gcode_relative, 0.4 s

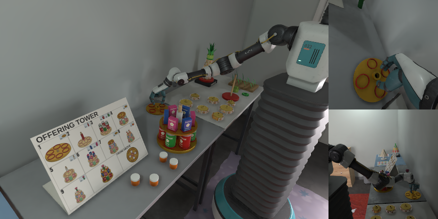R 420 -663 51, 0 0 -100, 84 -55 0, 38, tips 15 20 124, 24 73 125, 6 73 126, -10 40 66, -22 39 60. Base. Camera 1208 293 721, -57 -65 -50, -77 64 6

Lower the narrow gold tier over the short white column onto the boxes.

G91 G1 X0.9 Y0.3 Z-9.8 A0.0 B0.0 C0.0 S38.5
